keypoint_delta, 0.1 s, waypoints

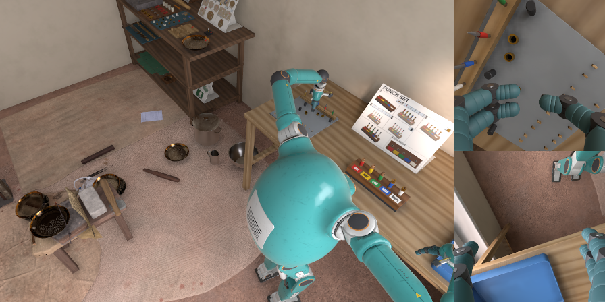R 719 1067 397, 0 100 0, -32 0 95, 126, tips 0 -75 146, 12 74 147, -12 74 147. L 515 1210 1413, 4 99 9, -33 10 -94, 21, tips 0 20 130, 12 -18 131, -12 -18 130. Base. Camera 1306, 0 75 66, 100 0 0

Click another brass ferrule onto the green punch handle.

R499500500501499500501499500 L477520540507500505505500495t500500500i500500500m500500500 B500500500
